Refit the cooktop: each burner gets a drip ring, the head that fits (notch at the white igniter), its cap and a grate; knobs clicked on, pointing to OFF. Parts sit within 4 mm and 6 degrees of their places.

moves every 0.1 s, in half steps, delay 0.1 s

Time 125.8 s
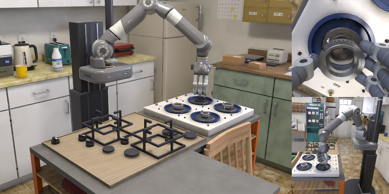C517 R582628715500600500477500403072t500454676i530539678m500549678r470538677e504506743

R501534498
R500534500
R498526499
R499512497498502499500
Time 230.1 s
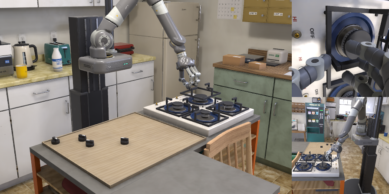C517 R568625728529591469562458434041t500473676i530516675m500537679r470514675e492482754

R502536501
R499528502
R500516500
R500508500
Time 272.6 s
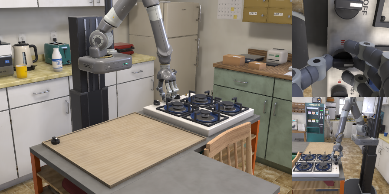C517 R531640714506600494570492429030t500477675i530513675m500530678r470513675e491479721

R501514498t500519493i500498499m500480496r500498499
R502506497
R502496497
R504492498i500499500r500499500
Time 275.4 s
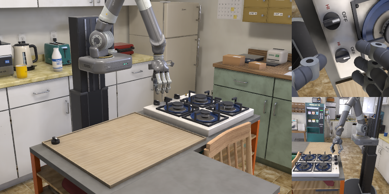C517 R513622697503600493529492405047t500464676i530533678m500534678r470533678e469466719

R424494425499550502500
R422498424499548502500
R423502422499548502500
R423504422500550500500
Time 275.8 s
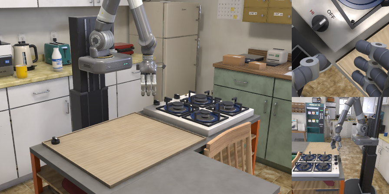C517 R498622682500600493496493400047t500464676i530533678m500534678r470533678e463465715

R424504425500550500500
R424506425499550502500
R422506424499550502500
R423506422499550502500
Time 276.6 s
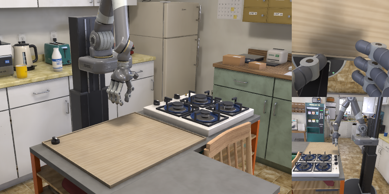C517 R464624649496600496428494431047t500464676i530533678m500534678r470533678e456468697

R423506422499550502500e487518451
R422506424499550502500e490522450
R422506424500550500500
R422504424498550499500
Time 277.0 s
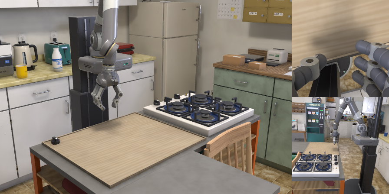C517 R446626632494600498407494464047t500464676i530533678m500534678r470533678e453473686

R422504424497548501500
R424504425499548502500
R424506425500550500500
R423508422498550499500
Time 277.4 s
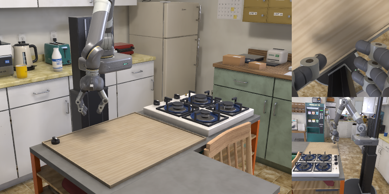C517 R429627615494600501400494501047t500464676i530533678m500534678r470533678e451481674

R422508424497550501500
R424508425499550502500
R424512425500550500500
R424516425498550499500
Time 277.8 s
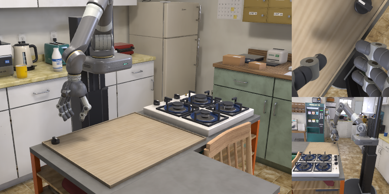C517 R412629598495600503408494539047t500464676i530533678m500534678r470533678e447492661

R426520428497548501500
R435524436497546501500e470562452
R455528455497536501500
R473528475497522501500
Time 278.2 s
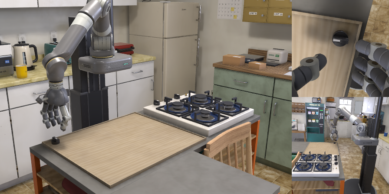C517 R398634585496600505427494568047t500464676i530533678m500534678r470533678e441506650

R490516489497510501500
hold
hold
hold
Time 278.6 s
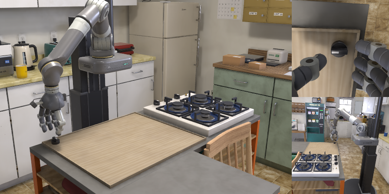C517 R397636583496600504430495571047t500464676i530533678m500534678r470533678e441508649

R502500501500500500500
hold
R500506500
R500518500
R500532500
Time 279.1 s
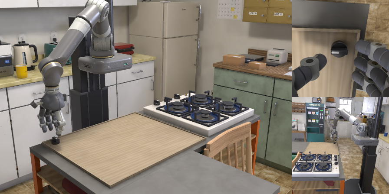C517 R397639583496600504430495571047t500464676i530533678m500534678r470533678e441509648

R500544500500502500500
R499542502
R499532502
R500518500
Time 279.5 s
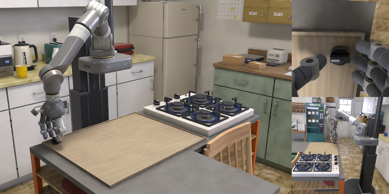C517 R397647584496600504430494572047t500464676i530533678m500534678r470533678e440515645

hold
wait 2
Rt500508500i500491500m500492500r500491500
Rt500512500i500488500m500488500r500488500
Rt500512500i500488500m500488500r500488500
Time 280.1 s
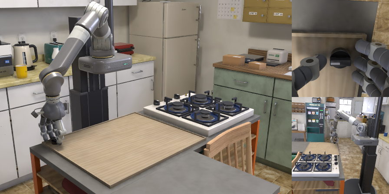C517 R397647583496600504430495572039t500468676i530529678m500530678r470529678e440515645

Rt500502500i500499500m500499500r500499500
Rt500508497i500499499m500496498r500499499
Rt500515493i500495497m500491496r500495497
Rt500519492i500492497m500488496r500492497
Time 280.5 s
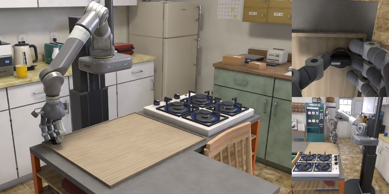C517 R397647583496600504430494572031t500474675i530521677m500529678r470521677e440515645

Rt500516494m500486496
Rt500515495i500495499m500481495r500495499
Rt500513496i500496499m500479494r500496499
Rt500513496
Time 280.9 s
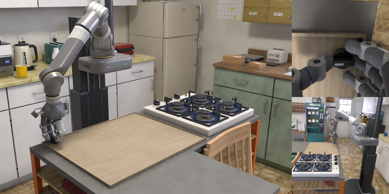C517 R397647583496600504430494572030t500478674i530514675m500531679r470514675e440515645

Ri500498500m500478494r500498500
hold
R500496500t500514495i500499500m500477494r500499500
R502486501
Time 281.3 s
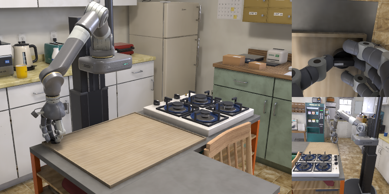C517 R397647583496600504430494572030t500478674i530512675m500531679r470512675e440515645

R503468502500494500500
R508450507500480500500
R519442518500464500500
R535444532500448500500
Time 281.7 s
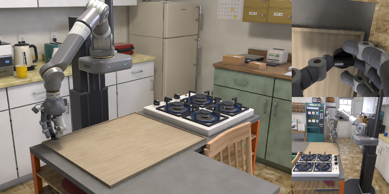C517 R399638585496600503421495561030t500478674i530512675m500531679r470512675e441507650

R548454545502438501500
R553466552502434501500
R556474554502434501500
R558480555500436500500
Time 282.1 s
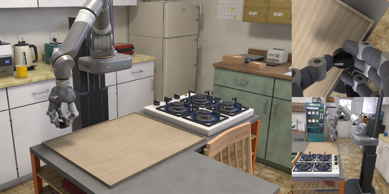C517 R409630595494600501403494522030t500478674i530512675m500531679r470512675e444492661

R559484558501434498500
R560488559503434499500
R560490559502436501500
R562492560502436501500i500499500m500476493r500499500e493462543
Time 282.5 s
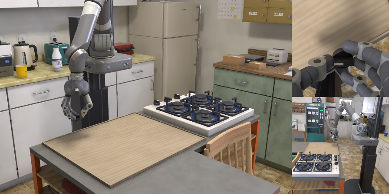C517 R422627607494600498404494471030t500478674i530512675m500531679r470512675e444482671

R564494561503434499500e490466541
R561496562501434498500
R564496561501436498500
R564496561502436501500
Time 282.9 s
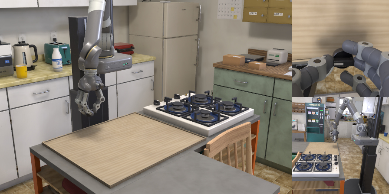C517 R436626621496600495431494428030t500478674i530511675m500531679r470511675e443474681

R563498563502436501500
R563498563501434498500
R562496560501434498500
R562496560503436499500
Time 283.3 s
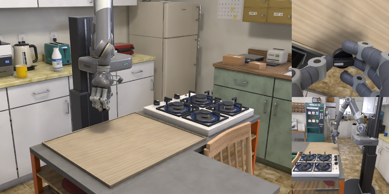C517 R450625634498600494474494404030t500478674i530511675m500531679r470511675e444470688

R564498561503436499500
R564498561500436500500
R563496563500434500500
R564496561501434498500
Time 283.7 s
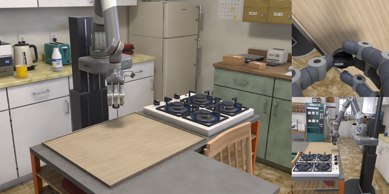C517 R466624649501600494530494405030t500478674i530511675m500531679r470511675e446467695

R564498561503436499500
R562498560503436499500
R564496561501434498500
R564496561501434498500t500514496i500499500m500475492r500499500
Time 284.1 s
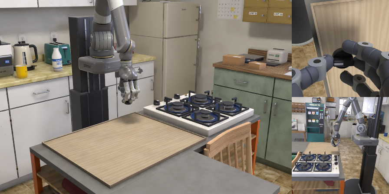C517 R478624661503600496568494427030t500478674i530511675m500531679r470511675e448466699

R564498561500434500500
R564498561500436500500
R564498561503436499500
R562498560503434499500
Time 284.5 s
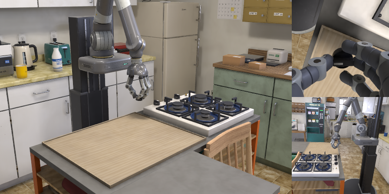C517 R493623675505600497595495469030t500477675i530510675m500530679r470510675e452466701

R563498558501434498500t500513496i500501500m500477493r500501500
R564498561501436498500t500512496m500478493
R563498563502436501500t500511496
R564496561502434501500t500511497i500501501r500501501
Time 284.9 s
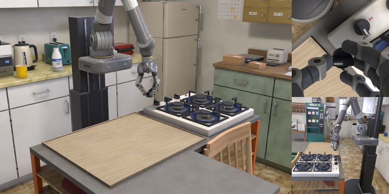C517 R507622688505600501598495519030t500477676i530511675m500530679r470511675e457468700

R565496559501434498500e526514480
R565498559501436498500
R562498560501436498500
R564498561501434498500t500511496i500501500m500481494r500501500
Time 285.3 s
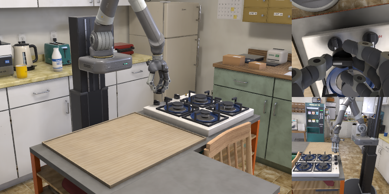C517 R521622701504600503576495565030t500476676i530512676m500529679r470512676e464471697

R564496561500434500500m500482495
R564498561500436500500t500510497m500481495
R564498561501436498500m500480494
R564498561503436499500
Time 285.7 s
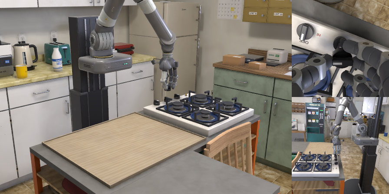C517 R535621715502600505535495594030t500476676i530513676m500529679r470513676e474477694

R564500561501436498500
R566502562501434498500
R565504564500434500500
R561506562498436499500
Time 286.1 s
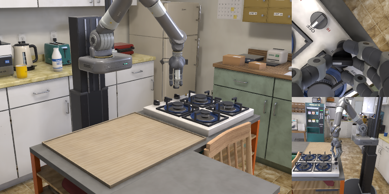C517 R550621728499600506485494599030t500475677i530513676m500529679r470513676e487486692

R559510558499436497500m500481494
R555514553501440498500
R544520540500450500500
R529522526500464500500
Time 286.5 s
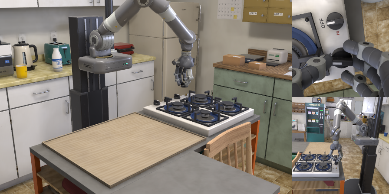C517 R562624741497600505442494581030t500475677i530513676m500529679r470513676e500496695

R512518514501478498500
R504508505
hold
hold
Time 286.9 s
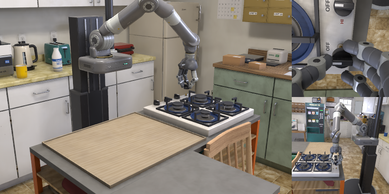C517 R565627743496600504431494572030t500475677i530513676m500529679r470513676e502499695

hold
R497516501500500500500
R497534501
R499540502
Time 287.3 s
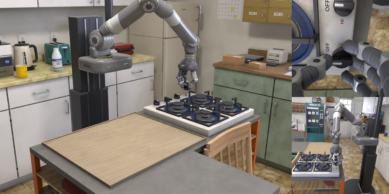C517 R565631743496600504431494572030t500475677i530513676m500529679r470513676e504501695

R500534500
R500518500
R498508499
R500506500
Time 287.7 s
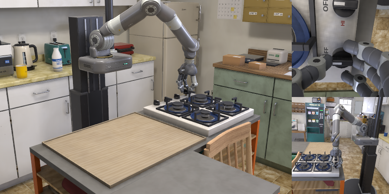C517 R565636743496600504431494572030t500475677i530513676m500529679r470513676e506504696

R500508500
R500506500
R500504500
hold
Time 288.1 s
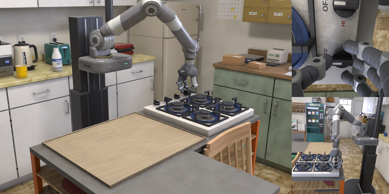C517 R565637743496600504431494572030t500475677i530513676m500529679r470513676e507504696

R500502500
hold
hold
R500506500
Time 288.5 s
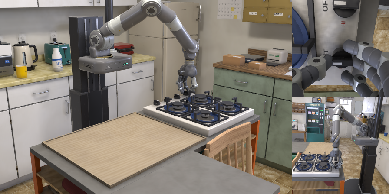C517 R565638743496600504431494572030t500475677i530513676m500529679r470513676e507505696

R500512500
R500516500
R500518500m500482495
R500520500
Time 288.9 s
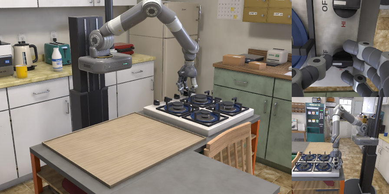C517 R565639743497600504431495572030t500476676i530513676m500529678r470513676e508505696

R498522499t500514494m500486497
Rt500515494m500485497
R499516502i500499500m500484498r500499500
R499508502t500516494i500498499m500482497r500498499
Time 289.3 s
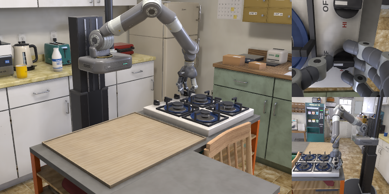C517 R565640743497600505431494572030t500478675i530512676m500531679r470512676e508506696

R496498502t500517493i500497499m500481496r500497499
R496494502i500498499r500498499
R498492503t500517494
R498492503
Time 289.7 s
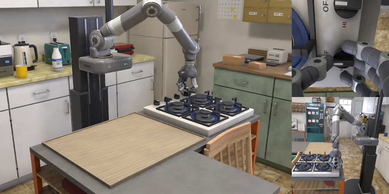C517 R565639743496600505431494572030t500477675i530510675m500531679r470510675e507505696

hold
Rt500516494i500501501m500482496r500501501
Rt500515494m500483496
Rt500511496m500487497
R499498502t500504499i500500499m500496499r500500499
R499500502t500499500m500501500
Rt500498500i500502500m500502500r500502500
Rt500497499i500504500m500503499r500504500
